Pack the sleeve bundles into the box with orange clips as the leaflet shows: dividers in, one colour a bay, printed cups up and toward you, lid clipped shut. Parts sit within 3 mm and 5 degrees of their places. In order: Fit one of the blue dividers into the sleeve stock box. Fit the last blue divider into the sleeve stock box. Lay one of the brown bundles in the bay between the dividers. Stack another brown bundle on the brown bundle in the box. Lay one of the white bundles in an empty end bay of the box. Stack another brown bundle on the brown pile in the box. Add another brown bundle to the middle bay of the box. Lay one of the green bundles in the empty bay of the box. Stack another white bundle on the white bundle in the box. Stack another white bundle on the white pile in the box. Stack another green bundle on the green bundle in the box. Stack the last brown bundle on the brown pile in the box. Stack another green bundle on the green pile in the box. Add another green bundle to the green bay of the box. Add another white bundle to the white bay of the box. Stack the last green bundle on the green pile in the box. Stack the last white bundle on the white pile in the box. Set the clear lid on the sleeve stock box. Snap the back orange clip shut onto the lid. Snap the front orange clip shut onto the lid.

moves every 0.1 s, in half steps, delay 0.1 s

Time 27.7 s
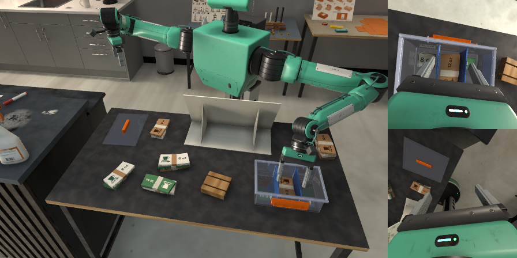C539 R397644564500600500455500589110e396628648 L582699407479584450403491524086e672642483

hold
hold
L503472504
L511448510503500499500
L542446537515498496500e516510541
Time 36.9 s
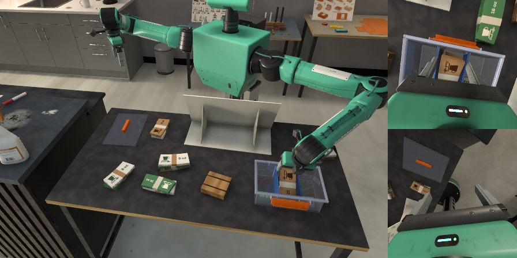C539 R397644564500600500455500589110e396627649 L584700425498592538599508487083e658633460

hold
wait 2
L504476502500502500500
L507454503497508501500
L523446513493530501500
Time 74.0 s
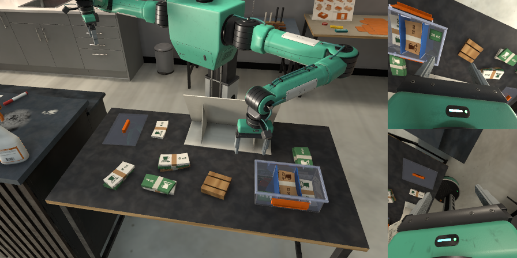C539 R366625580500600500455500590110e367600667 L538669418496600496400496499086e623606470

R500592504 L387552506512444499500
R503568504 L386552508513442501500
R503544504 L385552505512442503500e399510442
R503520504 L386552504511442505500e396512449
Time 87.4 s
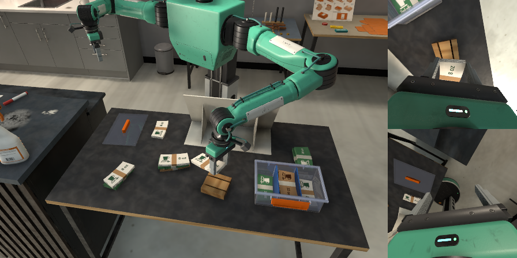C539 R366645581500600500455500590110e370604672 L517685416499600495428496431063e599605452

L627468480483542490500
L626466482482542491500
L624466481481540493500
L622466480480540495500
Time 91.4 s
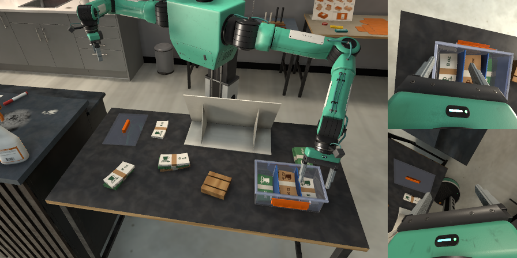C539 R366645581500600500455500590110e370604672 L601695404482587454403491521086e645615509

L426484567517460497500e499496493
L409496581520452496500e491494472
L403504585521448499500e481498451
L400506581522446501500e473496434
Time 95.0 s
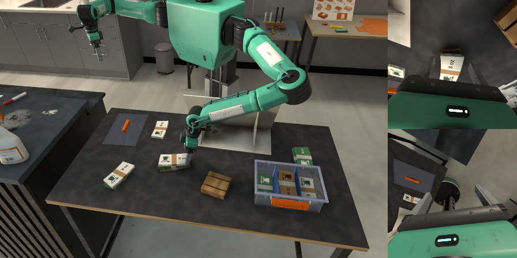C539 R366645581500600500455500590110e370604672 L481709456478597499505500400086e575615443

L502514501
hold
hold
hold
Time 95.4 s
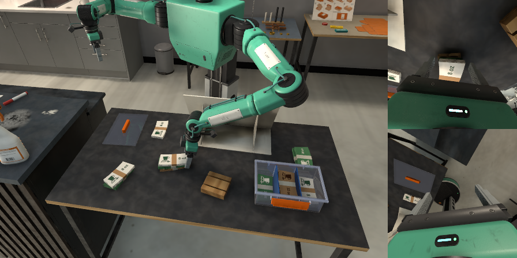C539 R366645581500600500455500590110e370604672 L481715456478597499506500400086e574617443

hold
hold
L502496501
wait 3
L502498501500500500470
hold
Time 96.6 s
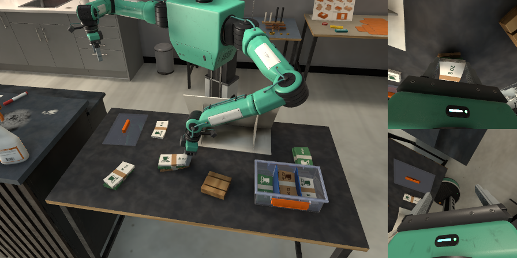C539 R366645581500600500455500590110e370604672 L481714456478597499506500400063e574616443

L527438490499510497504
L560424475499524493500
L592428464499538488500
L614446454496548485500
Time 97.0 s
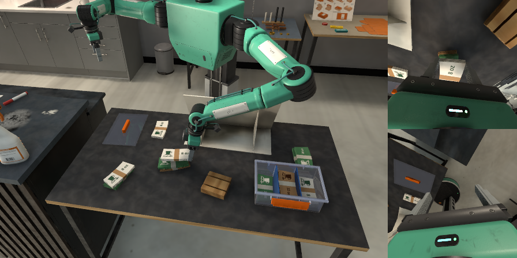C539 R365645581500600500455500590110e370604672 L487703454480598500497499400063e583611445

L625462446494552484500e593476542
L628470445493554486500e592484548
L628474443492554485500e588494552
L629476441489554486500e585504558
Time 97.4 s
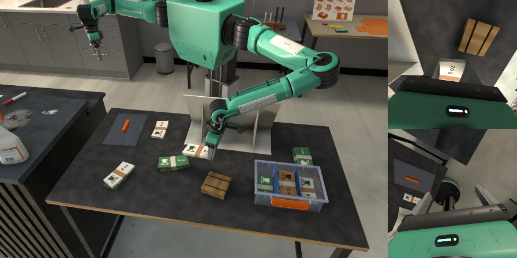C539 R366644581500600500456500590110e370603672 L512693443491600501460498408063e604605455

L627474441486554487500
L627474441485554489500
L626474440485554489500
L626474440485554491500e565518579
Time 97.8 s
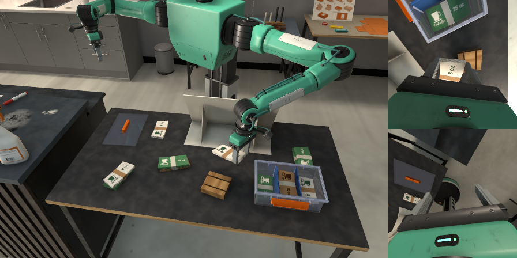C539 R366645581500600500456500590110e370604672 L540688431500600494427496432063e622606470

L624472439481554493500
L621472440482556496500
L623472441482556496500
L621474440481554498500e540518574
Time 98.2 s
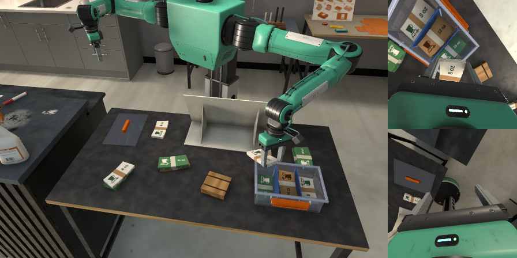C539 R366645581500600500455500590110e370604672 L564683419501599483408495461063e636610487

L616478442480554500500e531522565
L610484444481552502500e521518550
L592498455486544502500e513510533
L560516471490528502500e506508516
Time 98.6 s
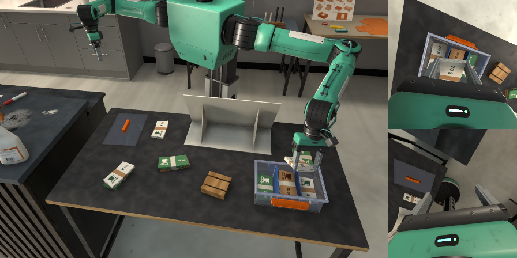C539 R366644581500600500456500590110e370604672 L590678407493596472400493502063e643614502

L528520487494514499500
hold
L501500503
hold
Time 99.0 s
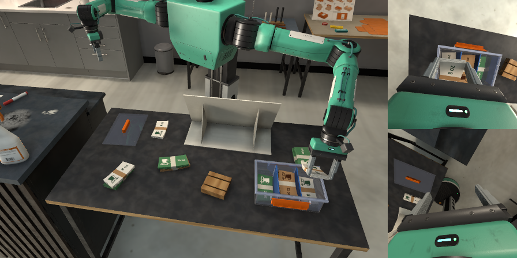C539 R366645581500600500456500590110e370604672 L601681401487594468402493520063e644615504

hold
hold
hold
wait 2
L499524502
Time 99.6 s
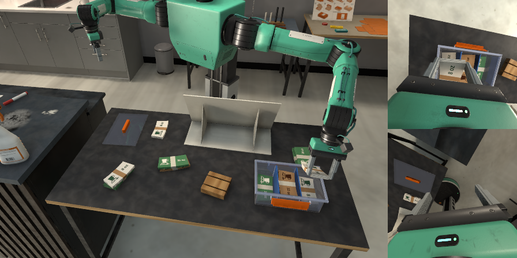C539 R366645581500600500455500590110e370604672 L601681401487594468402494520063e644615504

L499550502501498503500
L501566503
L501566503e492502483
L501550503
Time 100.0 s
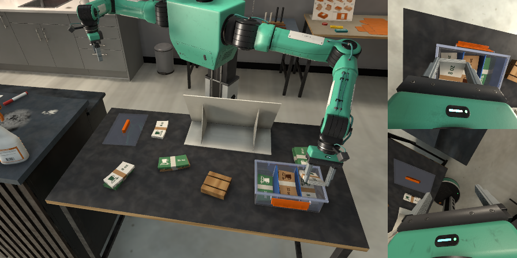C539 R366645581500600500455500590110e370604672 L601692401487594468402493519063e643614501

L500528504
L500510504
hold
hold
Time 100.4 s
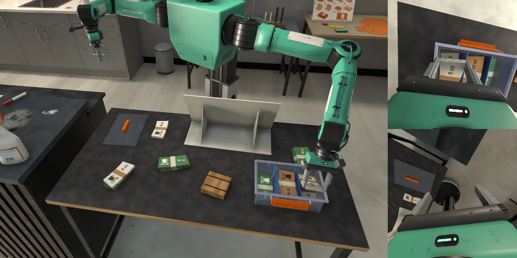C539 R366645581500600500455500590110e370604672 L601698401487594468402493519063e642614499

hold
L501500503500500500523
hold
hold
hold
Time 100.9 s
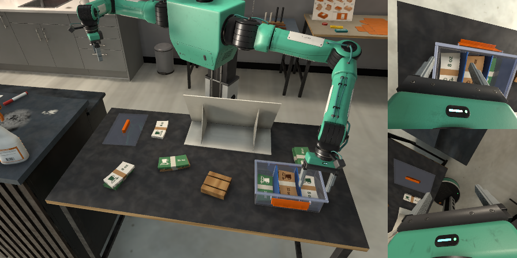C539 R366645581500600500456500590110e370604672 L601698401487594468402493519086e642614499

hold
hold
L498474504
L490450506500496500500
L458444524505480498500e501500503
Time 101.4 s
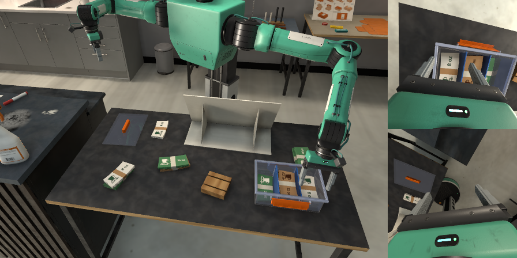C539 R366645581500600500455500590110e370604672 L601695401487594468402493519086e642614500

L423452541512462497500e495494487
L397476553514452498500e483488461
L387502562516446499500e474484443
L384516563518444500500e464482430
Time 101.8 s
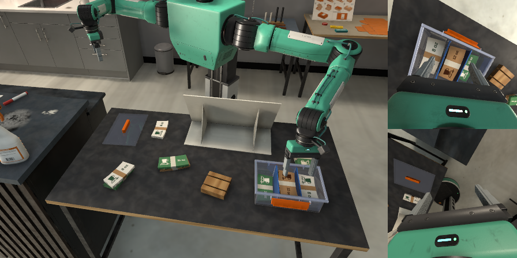C539 R366645581500600500456500590110e370604672 L583688410496596474401493490086e641613497

L384520563519444502500e453484421
L384522563518444504500
L383522565517444506500
L381522565516444508500
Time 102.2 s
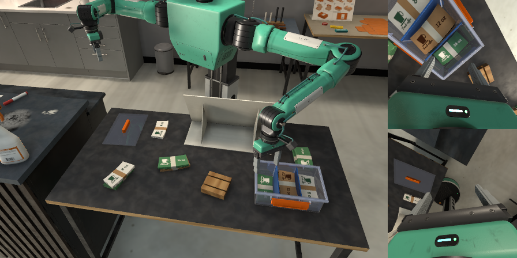C539 R366645581500600500455500590110e370604672 L560692421502599484411495455086e632609481

L382520564514444509500
L381520561513444510500
L379520560512444512500e413490426
L379520560511444514500e410492433
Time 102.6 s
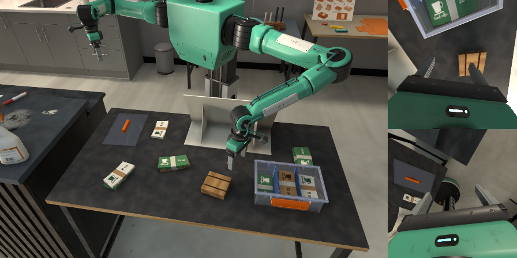C539 R366645581500600500455500590110e370604672 L530698436499600496441496419086e616606464

L379518560511444514500e406496441
L379520560508444515500e405504444
Re497502496 L378520557506444516500e402512454
L384518554505448518500e405518462
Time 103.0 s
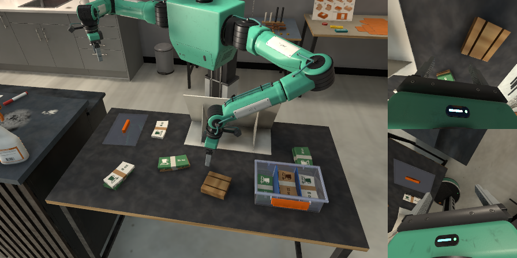C539 R366645581500600500455500590110e370604672 L503703448489599500479498402086e596606450

L394516547503452517500
L419512537501462512500
L445508523500474509500
L475502510
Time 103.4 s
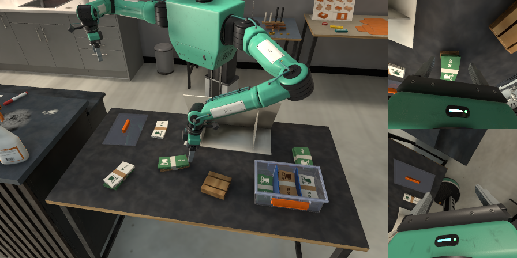C539 R365645581500600500455500590110e370604672 L482706457480598497511500401086e577610443

hold
hold
L503500499
L501504498
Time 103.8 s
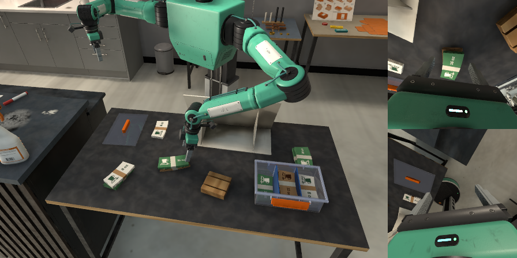C539 R366645581500600500455500590110e370604672 L480706458478597497514500401086e575611443

L497524496
L495546496500502500500
L497552496
L498542499e479516497
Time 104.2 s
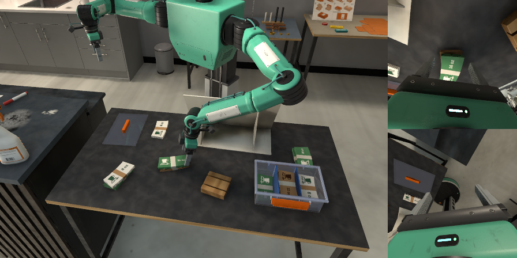C539 R366645581500600500456500590110e370604672 L479713457478598497513500401086e572614442

L502522501
hold
hold
L502498501
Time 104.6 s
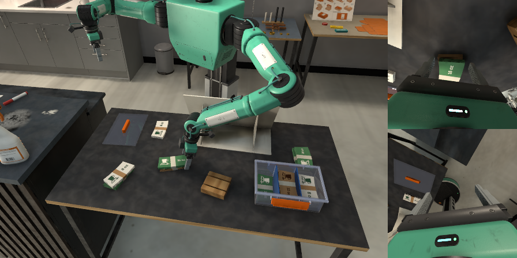C539 R366645581500600500455500590110e370604672 L479718457478598497513500401086e570616442

hold
hold
L502500501
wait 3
L503498499499500502470
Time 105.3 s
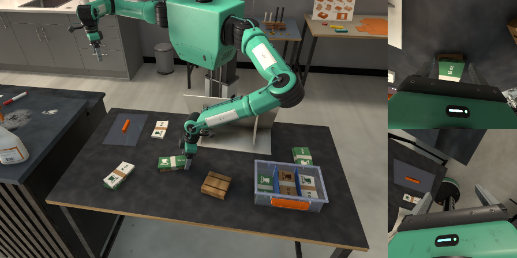C539 R366645581500600500455500590110e370604672 L479718457478597497513500401086e570616442

hold
hold
hold
L504486502501502498500
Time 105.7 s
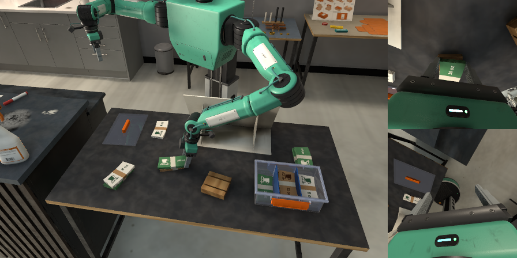C539 R366645581500600500455500590110e370604672 L479718457477597497513500401062e570616442

L506464501
L522438491500512496500
L550420477498530490500
L579418460496548485500
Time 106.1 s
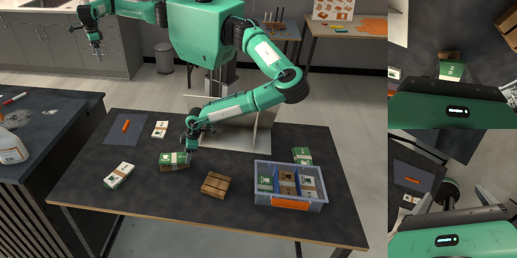C539 R365645581500600500455500590110e370604672 L483708455480598498506499400062e574612443

Re498500495 L602434448494562480500e573452523
L614448441491570476500
L616454437489574477500
L617458435484574477500
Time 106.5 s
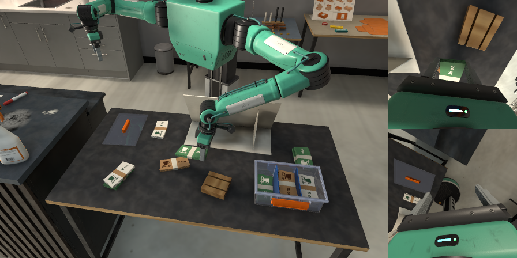C539 R366645581500600500456500590110e370604672 L504695444494600499460497408062e591603448

L616460433481574480500
L614460432479574484500
L615458430476574489500
L613458429473574492500
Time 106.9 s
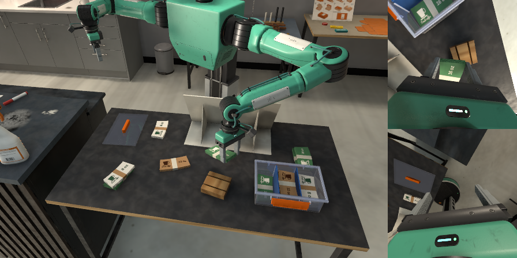C539 R366645581500600500455500590110e370604672 L529686429504599485417494444062e610603459

L608458431472574494500
L602464433473574496500
L596472437473570501500
L577488450479558503500
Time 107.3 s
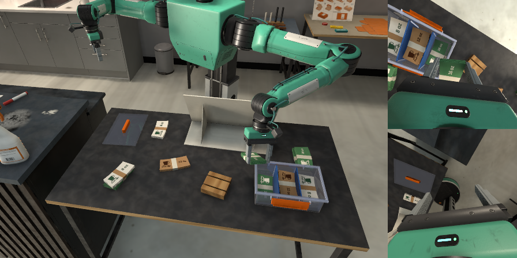C539 R366645581500600500456500590110e370604672 L552678415494594466400492497062e631609480

L550508468486538502500e525518545
L526516483493520501500
hold
hold
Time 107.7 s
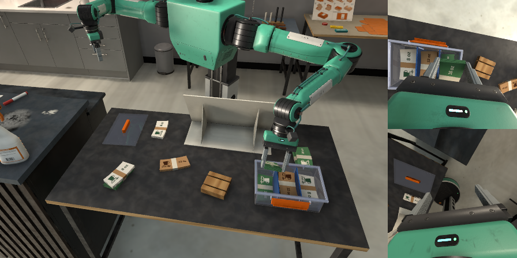C539 R366645581500600500456500590110e370604672 L562679408484590461403492522062e638613492

hold
L501498503
L501508503
L497528501500498500500
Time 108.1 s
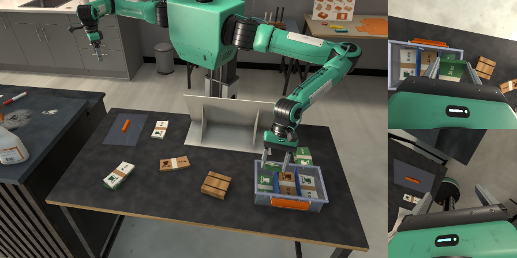C539 R366645581500600500455500590110e370604672 L562679408484590461403492522062e639613492

L495546502
L496560503502498501500
L501564503
L504556502500500500500
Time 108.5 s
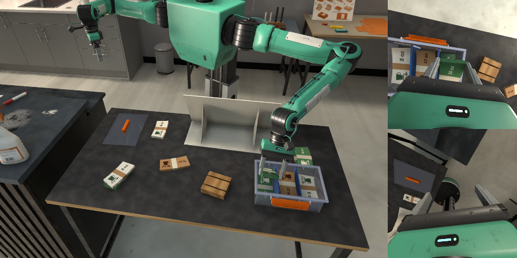C539 R366645581500600500455500590110e370604672 L561691408484591461402491520062e637612489

L503542504
L501526503
L501514503
L501504503500500500504
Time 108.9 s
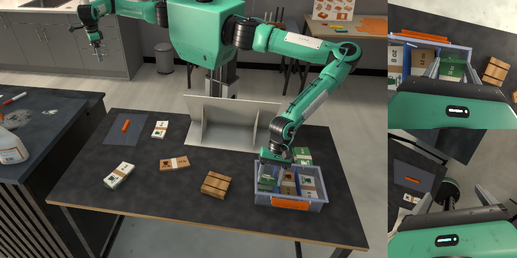C539 R366645581500600500455500590110e370604672 L561699408484591461403491521062e634610485

L501500503
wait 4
L502498501500500500524
hold
hold
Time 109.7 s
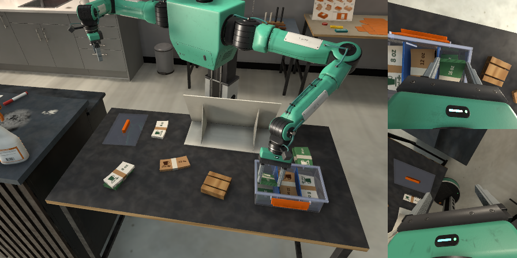C539 R366645581500600500456500590110e370604672 L561699408484591461403492521065e634610485

hold
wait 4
L498498504
hold
hold
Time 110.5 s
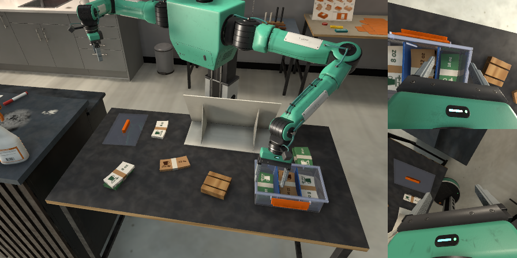C539 R366645581500600500455500590110e370604672 L561699408484591461403492521086e634610485

hold
L501474503500498500500
L494452508501494498500
L465448528508472497500
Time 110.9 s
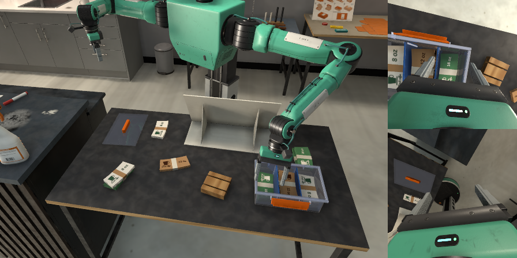C539 R366645581500600500455500590110e370604672 L561696408485591461402492519086e635610485

L433460548517450497500
L412486560523434498500
L405512566525428499500
L401526569523426502500
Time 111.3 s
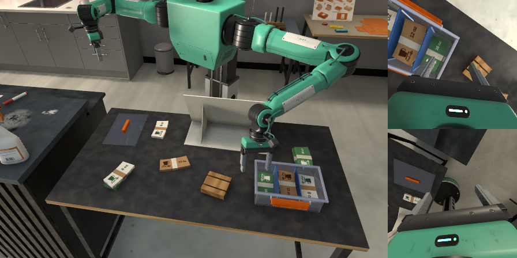C539 R366645581500600500456500590110e370604672 L546691419499595470402493480086e628608476

L400528572523426507500
L402530573522426510500e402492423
L400530572520426514500e405496435
L395528568519426516500e409502448
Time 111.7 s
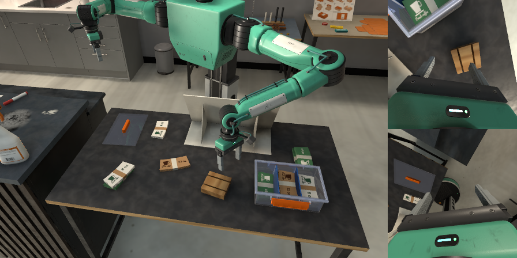C539 R366645581500600500455500590110e370604672 L523698433504599488428495431086e607605457

L393528567517426519500e416514458
L392528566514426522500e421518465
L392530564511428523500
L397528560507430523500
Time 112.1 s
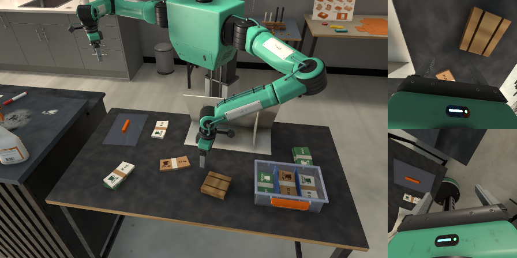C539 R366645581500600500455500590110e370604672 L499704447493600499475497403086e589608447

L406524555505436522500
L428518541502452519500
L452510526500468513500
L479504512498484508500
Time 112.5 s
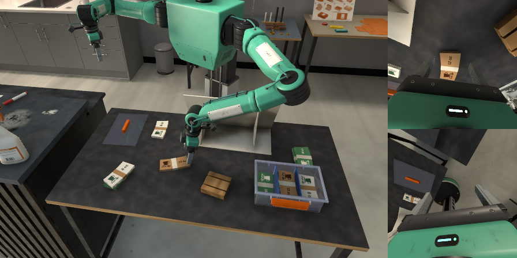C539 R365645581500600500455500590110e370604672 L481709458480598497516500401086e575615443

L496500505
hold
hold
hold
hold
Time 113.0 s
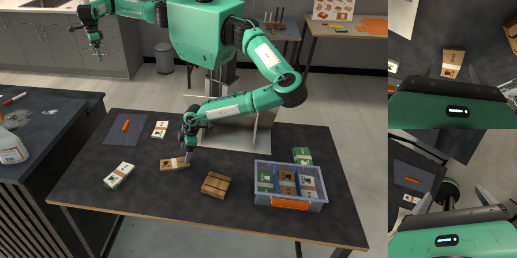C539 R366645581500600500456500590110e370604672 L479710459478597495520500402086e574617443

L503500499
L505500498
hold
hold
hold
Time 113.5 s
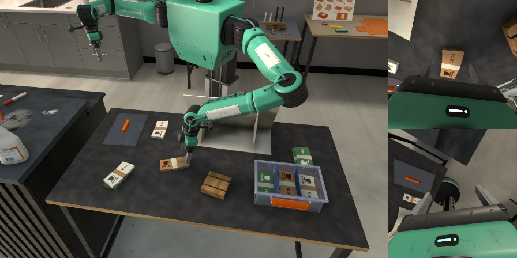C539 R366645581500600500456500590110e370604672 L479710458478597495520500402086e574617443

L504524502e487506499
L506548501500502500500
L506552501
L506542501
